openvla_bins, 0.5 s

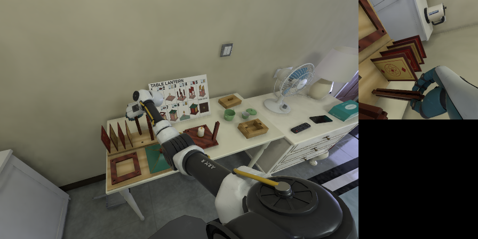R -250 -13 843, -19 24 95, -94 22 -24, 13, tips 15 33 124, 23 61 125, 6 62 125, -9 40 62, -19 37 57. Base. Head -34 43. Camera 752, 0 -73 -69

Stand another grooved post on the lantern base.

128 70 73 128 128 128 1 128 128 128 128 128 128 128 128 128 128 128 128 128 128 128 128 128 128 128 128
